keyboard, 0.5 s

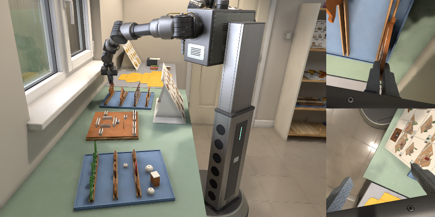R 187 291 1733, 0 100 0, -77 0 -63, 110. L -354 523 1736, 1 94 35, -100 0 3, 5. Base. Camera 636, 1 38 92, 100 -3 0

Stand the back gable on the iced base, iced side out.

L> d59 r78 s38 e13 x5
